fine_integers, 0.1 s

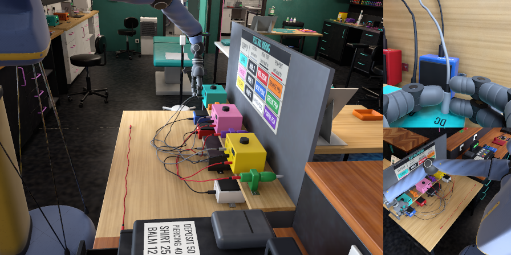R 893 27 932, -4 -28 -96, 18 94 -29, 6, tips 0 -16 158, 15 12 160, -15 13 161. Base. Camera 304 -1469 1501, 32 85 -43, 94 -33 5
89295,2737,93200,-2903,-30782,4525,566,0,-1555,15796,1517,1189,15951,-1517,1333,16052,0,0,0

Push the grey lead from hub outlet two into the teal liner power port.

89260,2739,93216,-2909,-30762,4524,2208,0,-2355,15896,1517,2189,15951,-1517,2233,15952,-11,2,-1
